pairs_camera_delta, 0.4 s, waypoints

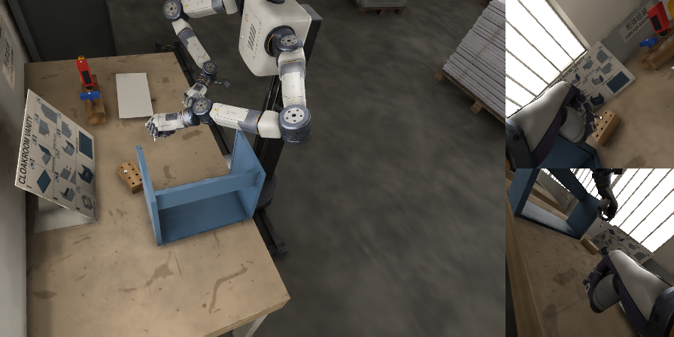R -276 -250 1423, -32 87 38, -25 30 -92, 0, tips 21 44 80, 17 46 124, 6 44 74, -10 40 66, -22 39 60. L -356 -120 1129, -55 59 60, 82 26 51, 0, tips 17 -37 106, 19 -54 108, 6 -44 67, -10 -42 60, -22 -40 54. Base. Camera 1888, 16 -63 -76

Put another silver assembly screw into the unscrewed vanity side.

R: position x=+0 y=+0 z=+0 thumb thumb_x=+0 thumb_y=+0 thumb_z=+0 index index_x=-1 index_y=+2 index_z=+1 middle middle_x=+0 middle_y=+0 middle_z=+1 ring ring_x=+0 ring_y=+0 ring_z=+0 little little_x=+0 little_y=+0 little_z=+0 | L: position x=+93 y=-32 z=+19 rotation rx=-3.1 ry=-15.8 rz=+7.9 thumb thumb_x=+1 thumb_y=-5 thumb_z=-3 index index_x=+1 index_y=+5 index_z=-3 middle middle_x=+0 middle_y=-2 middle_z=-4 ring ring_x=-1 ring_y=-1 ring_z=-3 little little_x=+0 little_y=-1 little_z=-3 | base forward=+0 left=+0 turn_left=+0.0
